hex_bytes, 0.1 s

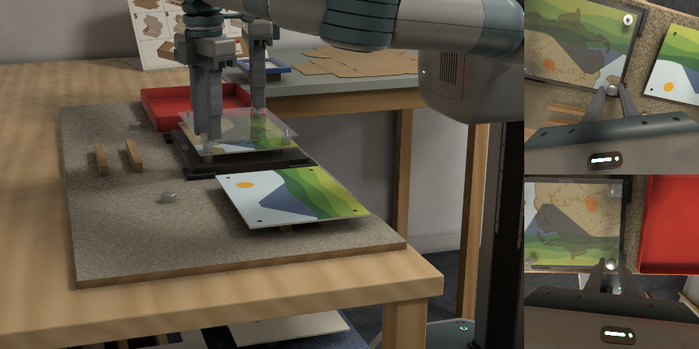R -13 364 1606, 0 100 0, -13 0 99, 32. L -100 364 1371, 0 100 0, 59 0 -81, 32. Base. Camera 452, 0 31 95, 100 1 0

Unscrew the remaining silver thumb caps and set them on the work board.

8067F87FA8087FEAABC017F97F68087F9800AAAC0A800800800
